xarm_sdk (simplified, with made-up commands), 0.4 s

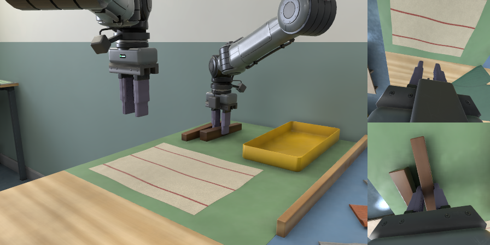R 443 -268 22, 0 0 -100, -97 -23 0, 28. L 228 121 175, 0 0 -100, -95 -31 0, 29. Base. Camera -384 374 315, 83 -50 -25, -52 -85 -1
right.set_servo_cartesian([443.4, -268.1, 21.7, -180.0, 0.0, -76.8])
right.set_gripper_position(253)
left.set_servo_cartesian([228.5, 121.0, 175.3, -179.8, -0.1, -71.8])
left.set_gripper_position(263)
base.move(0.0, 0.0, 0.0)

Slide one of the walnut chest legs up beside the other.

right.set_servo_cartesian([443.5, -268.1, 21.9, -179.9, -0.1, -76.8])
right.set_gripper_position(388)
left.set_servo_cartesian([228.9, 120.8, 175.3, -179.8, -0.1, -71.8])
